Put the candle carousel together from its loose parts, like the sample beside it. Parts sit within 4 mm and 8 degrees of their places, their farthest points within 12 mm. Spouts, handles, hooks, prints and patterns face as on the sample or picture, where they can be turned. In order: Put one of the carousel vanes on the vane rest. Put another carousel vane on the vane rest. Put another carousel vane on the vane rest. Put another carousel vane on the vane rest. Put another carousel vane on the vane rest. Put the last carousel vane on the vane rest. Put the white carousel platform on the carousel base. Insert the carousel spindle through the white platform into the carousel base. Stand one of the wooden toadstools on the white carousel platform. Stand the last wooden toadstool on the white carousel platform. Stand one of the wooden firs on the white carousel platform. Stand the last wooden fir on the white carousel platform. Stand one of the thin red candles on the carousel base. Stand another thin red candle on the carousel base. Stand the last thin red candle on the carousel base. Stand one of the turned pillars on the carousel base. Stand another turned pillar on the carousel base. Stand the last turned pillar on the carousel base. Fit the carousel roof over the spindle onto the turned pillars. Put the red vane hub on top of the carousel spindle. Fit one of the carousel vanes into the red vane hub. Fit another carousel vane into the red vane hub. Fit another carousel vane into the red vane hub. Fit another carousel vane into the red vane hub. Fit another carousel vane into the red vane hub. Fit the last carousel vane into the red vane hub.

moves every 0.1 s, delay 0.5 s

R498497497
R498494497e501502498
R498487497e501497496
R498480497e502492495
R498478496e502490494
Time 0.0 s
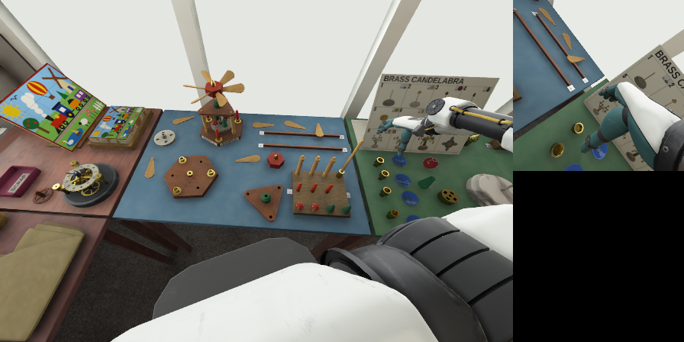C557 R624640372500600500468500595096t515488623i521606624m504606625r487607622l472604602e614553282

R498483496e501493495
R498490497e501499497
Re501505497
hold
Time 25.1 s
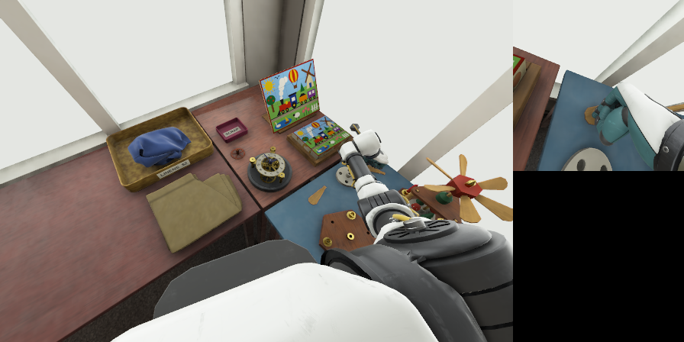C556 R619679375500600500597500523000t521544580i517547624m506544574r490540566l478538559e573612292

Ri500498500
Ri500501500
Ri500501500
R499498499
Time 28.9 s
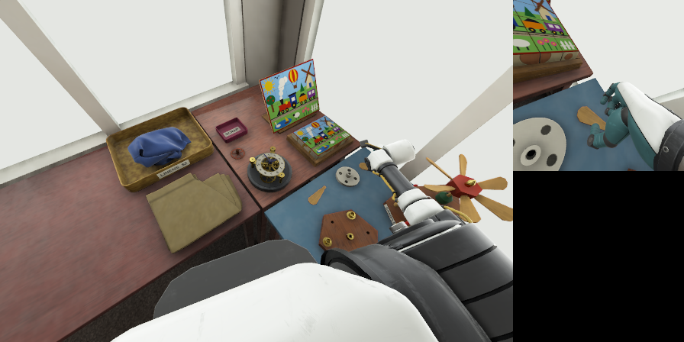C556 R622674374500600500546500589027t516518606i516576608m506544575r490540566l479539559e594605275

R499507499
R499503499
hold
hold
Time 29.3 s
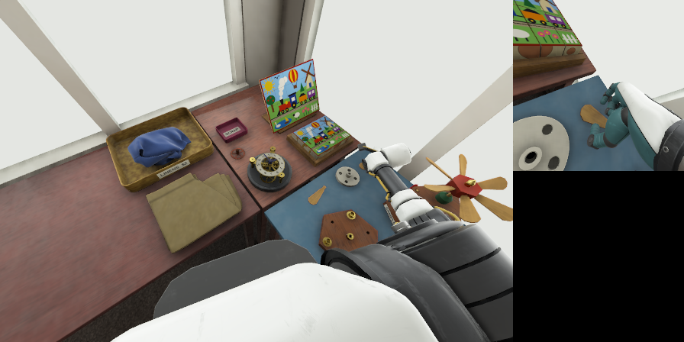C556 R622680374500600500546500589028t516518606i516576608m506544575r490540566l479539559e591608277

hold
Rt500505500i500495500
hold
Rt501504500i501495500
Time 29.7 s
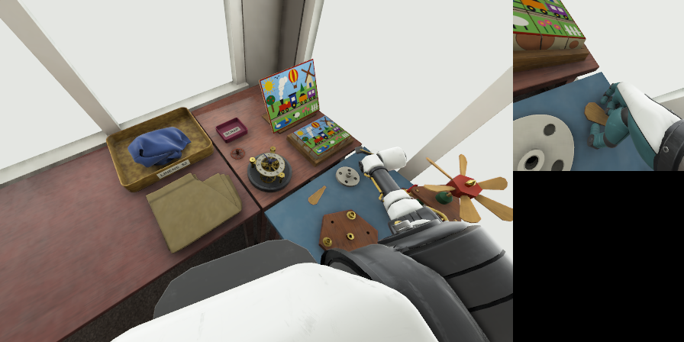C556 R622684374500600500547500588028t516518606i516576608m506544575r490540566l479539559e587610279

Rt501502500i501495500
Ri501495500
Rt500501500i500495500
Rt500498500i500499500
Rt500502499i500498499m500500499r500500499
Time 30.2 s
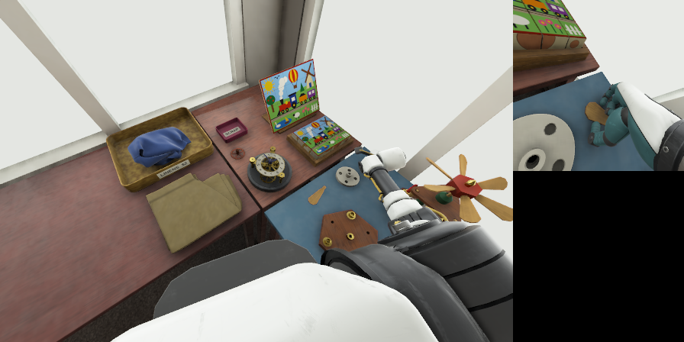C556 R622684374500600500547500588021t516522606i517572608m506544575r490540566l479539559e587610279

Rt500504498i500497498m500500497r500500497l500500498
Rt500505499i500495498
R499497500t500505499i501494498m500500497r500500497l500500497
R499493500i501493498m500500497r500500497
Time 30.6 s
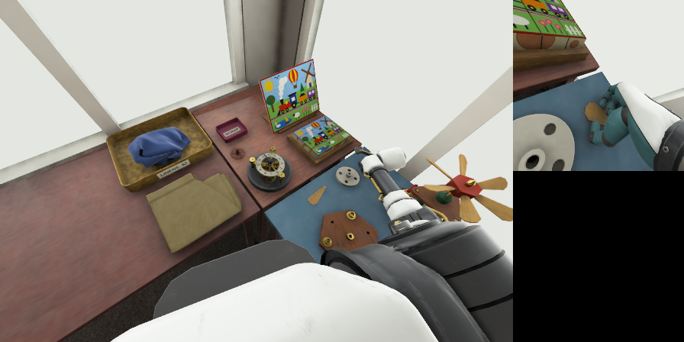C556 R622684374500600500547500588018t517522607i517567608m506544575r490540566l479539559e587609279

R499489499t500505498m500500497r500500497l501501498
R499485499m500500497r500500497l501501498
R499481499
R499478499m500500497r500501497l500500498
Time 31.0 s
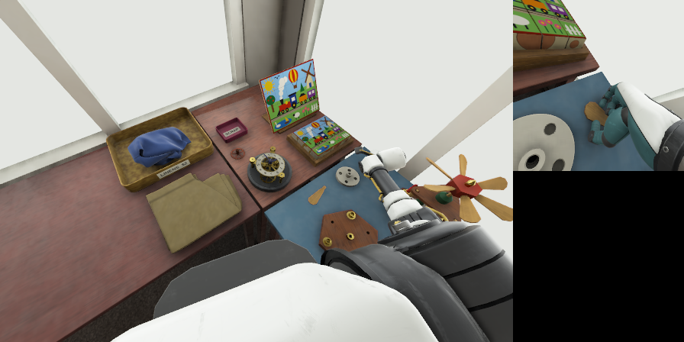C556 R622684374500600500547500588017t517524607i517568608m506544571r490540563l479539557e587609279

R498481499
R498489500m500500497r500501498l500500498
hold
Rm500501498r499501498l500501498
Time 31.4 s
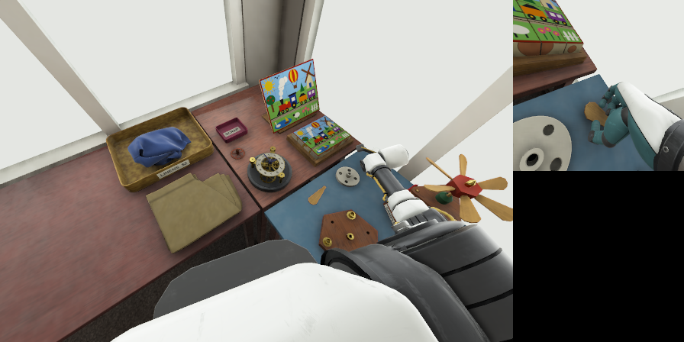C556 R622679374501600500547500588017t517524607i517568608m506544568r490540560l479540555e590608277

R499498499
hold
Rm500501499r500502499l500501499
R496493500
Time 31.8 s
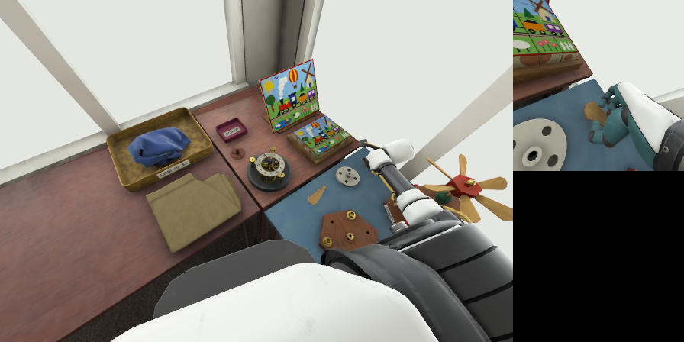C556 R622674374501600500547500588017t517524607i517568608m506544565r490541558l479540553e594605275

R488482503498499499500
R480472504497498498500
R474466504497498498500
R472465503497498499500
R471465501497498499500
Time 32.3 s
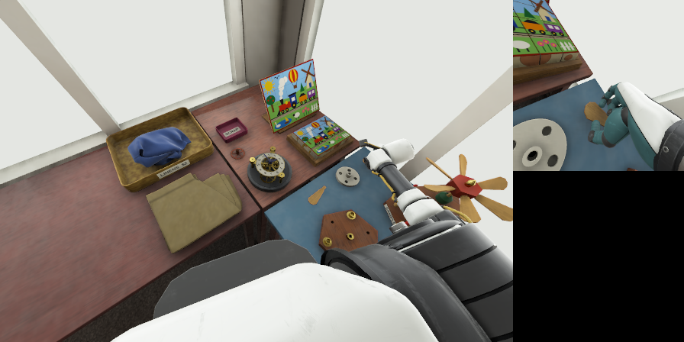C556 R622674374500600500547500588018t517524607i517568608m506545563r490542556l478541551e594605275

R471466500497498499500
R470466500498498499500
R470466500498498500500
R470466498498498500500
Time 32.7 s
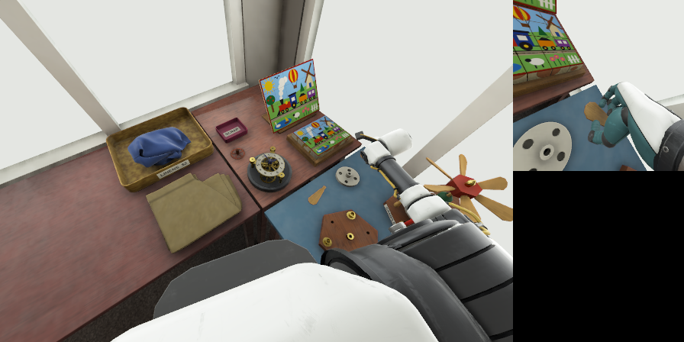C556 R615664375503600497545502589018t517524607i517568608m506546563r490543555l478542550e597602274

R470467497499498500500
R470466497500497500500
R471466496500497500500
R471465495500497500500
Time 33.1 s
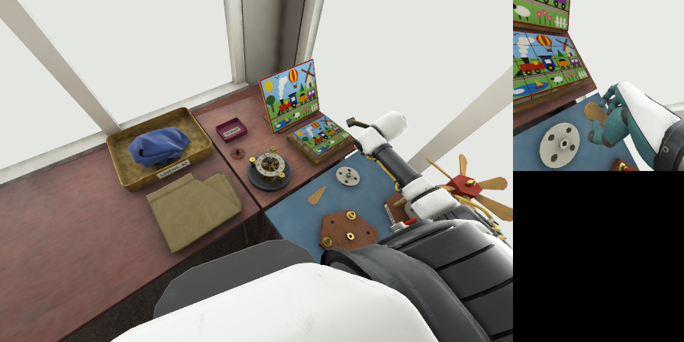C556 R603650376504600493542504590018t517524607i517568608m506546563r490543555l478542550e599599275

R471466495500497501500
R471466495500497501500
R472466494501497501500
R472466492502497502500
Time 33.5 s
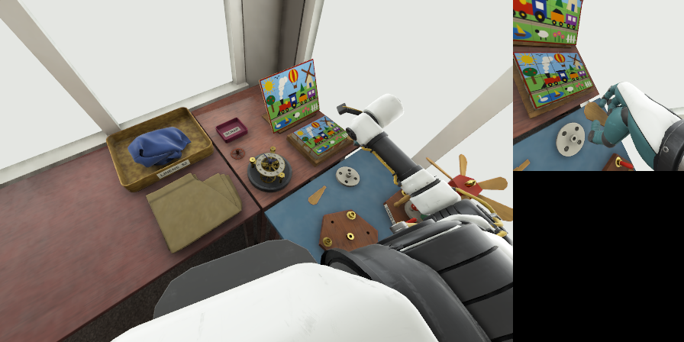C556 R589634375505600493539505592018t517524607i517568608m506546563r490543555l478542550e600597279

R473466491502497502500
R473465491502497502500
R475467491502497502500
R478472492502497502500
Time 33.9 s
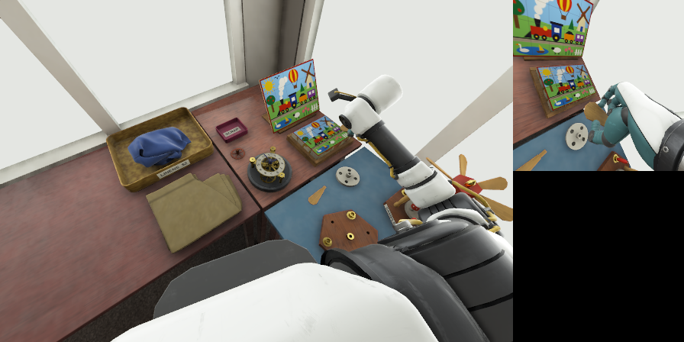C556 R579621373505600493535505593018t517524607i517568608m506546563r490543555l478542550e598598282

R484479494502498502500
R492489497501499501500
R497496499
hold
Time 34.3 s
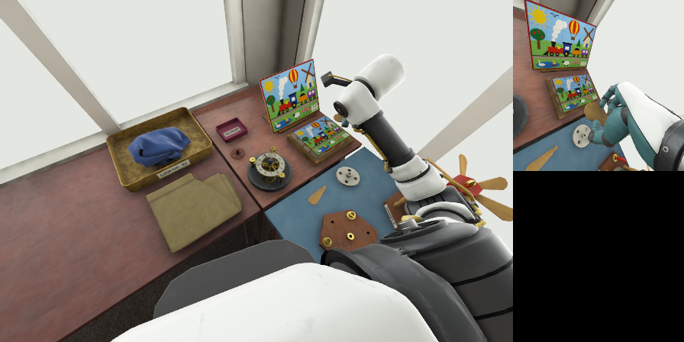C556 R566605369502600497531502595018t517524607i517568608m506546563r490543555l478542550e592599289

hold
hold
hold
R497499501
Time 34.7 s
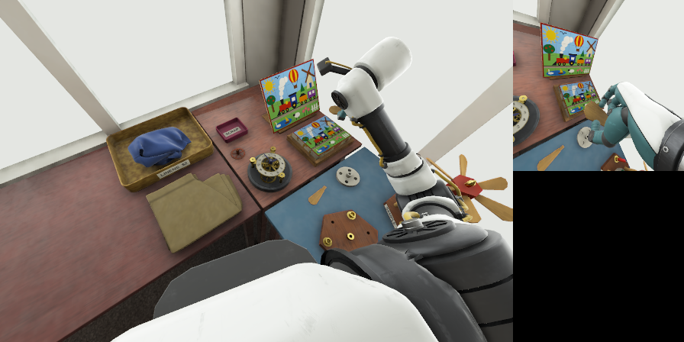C556 R561598367500600500528500596018t517524607i517568608m506546563r490543555l478542550e591599291

hold
R497499500
hold
hold
hold
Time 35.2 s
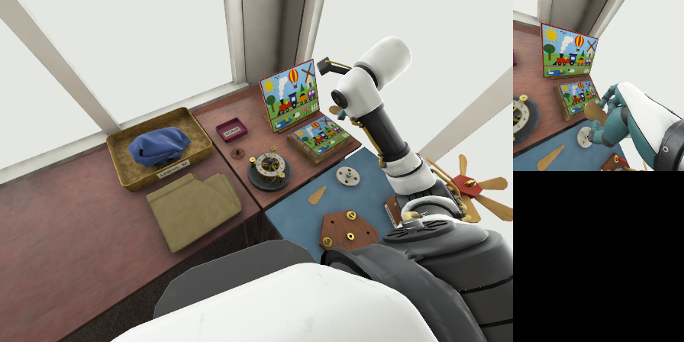C556 R561598367500600500528500596018t517524607i517568608m506546563r490543555l478542550e589600291

B495499498
B485496494
B474493489
B464490484
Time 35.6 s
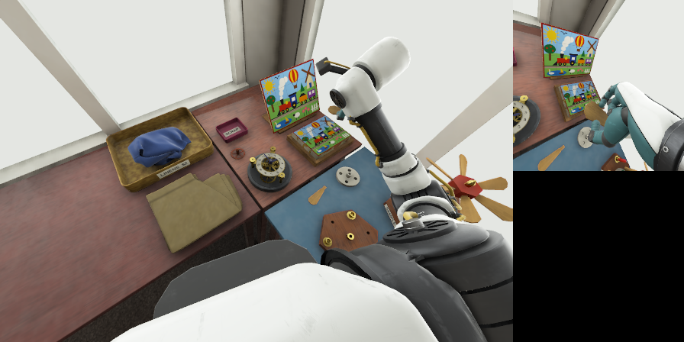C556 R561599367500600500528500596018t517524607i517568608m506546563r490543555l478542550e588601292

R503497494 B455489481
B449488479
B449487479
B451487479
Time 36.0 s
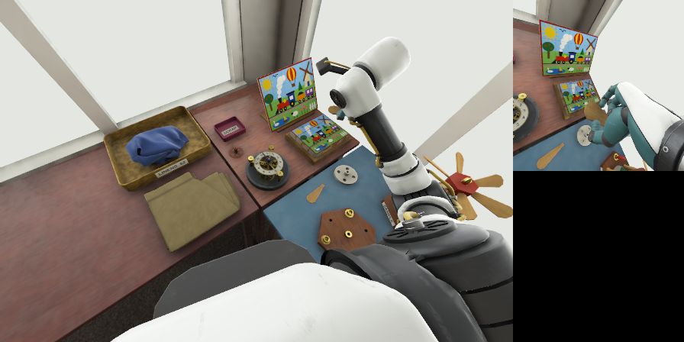C557 R561599367500600499528501596018t517524607i517568608m506546563r490543555l478542550e589601291

B457489481
B464491484
B475494489
B486497494
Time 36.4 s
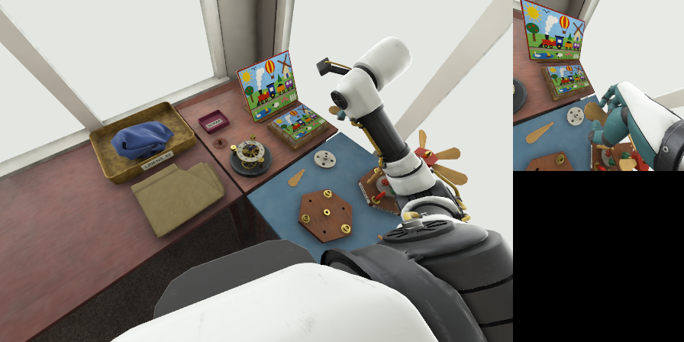C556 R561599367500600500528500596018t517524607i517568608m506546563r490543555l478542550e587600294

B494498497
B492496496
B483493492
B472489488
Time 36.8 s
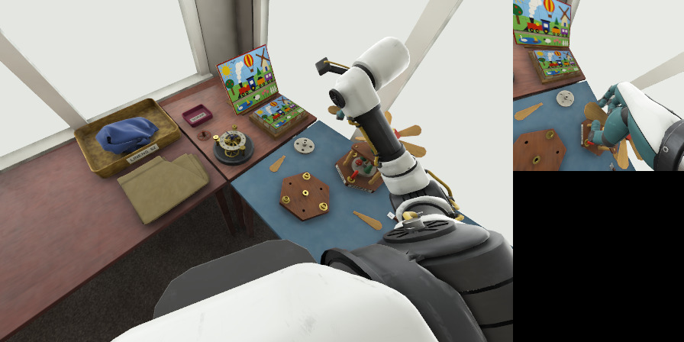C556 R560598368500600500528500596018t517524607i517568608m506546563r490543555l478542550e586601295

B464486484
B458484482
B455483480
B455483480
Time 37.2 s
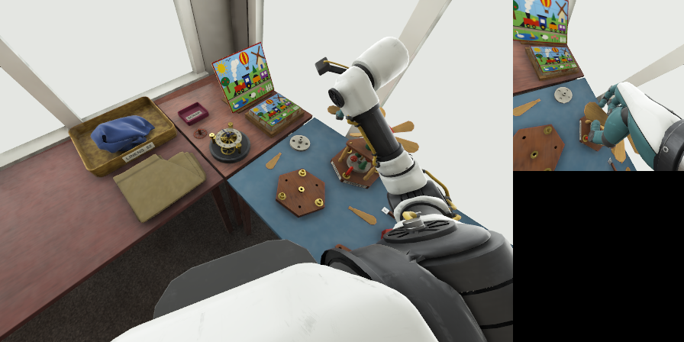C557 R561599367500600499528501596018t517524607i517568608m506546563r490543555l478542550e588602291

B458484481
B463485483
B468487486
B476491489
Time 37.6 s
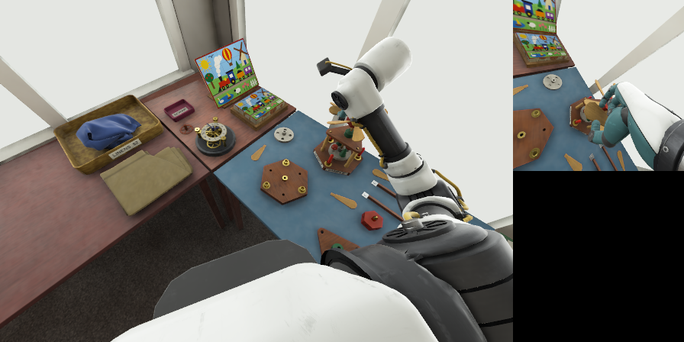C556 R561598367500600500528500596018t517524607i517568608m506546563r490543555l478542550e589600291

B485495493
hold
hold
hold
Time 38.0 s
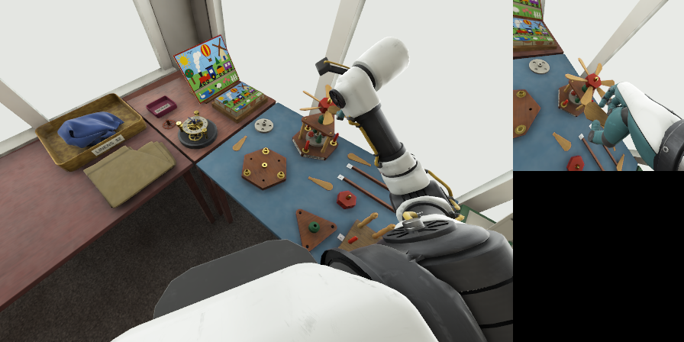C556 R560598368500600500528500596018t517524607i517568608m506546563r490543555l478542550e586601294

hold
hold
hold
hold
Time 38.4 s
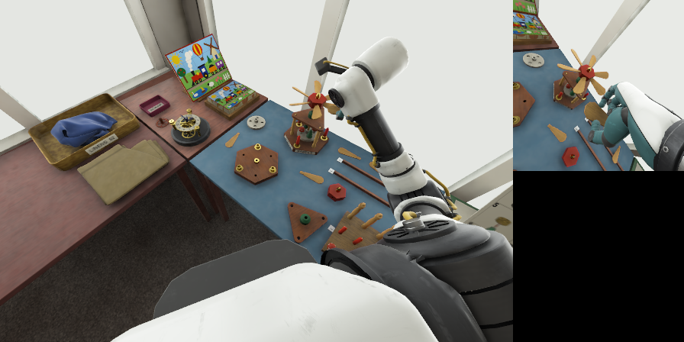C556 R560599368500600500528500596018t517524607i517568608m506546563r490543555l478542550e586602293

hold
hold
hold
R510506502499510500500
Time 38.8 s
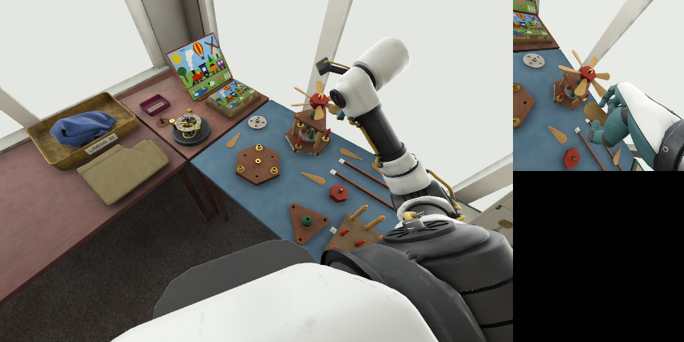C556 R561599367500600500528500596018t517524607i517568608m506546563r490543555l478542550e589601291

R523515502499520500500
R532525500499527500500t499504498
R536531497499530500500
R538536495499531500500
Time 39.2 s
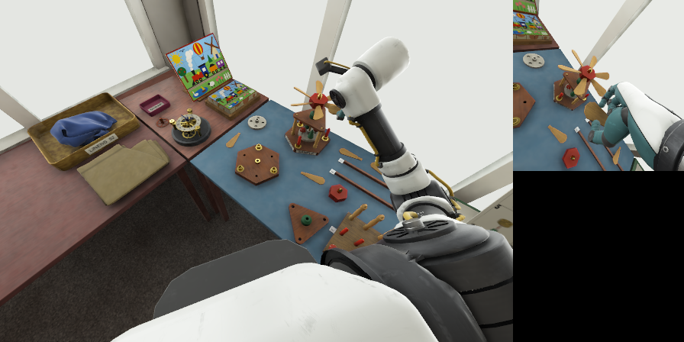C556 R561599367500600500528500596018t517524607i517568608m506546563r490543555l478542550e588601292

R538537494499531500500
R537536493499530500500
R536536492499530499500
R536537491499530499500
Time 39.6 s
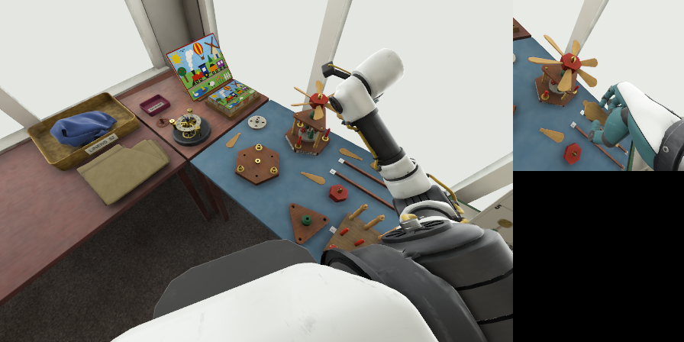C556 R571607368499600498556502583018t517524607i517568608m506546563r490543555l478542550e590602289

R536538489500530499500
R536537488500530499500
R536536487500531499500
R536536486499532498500
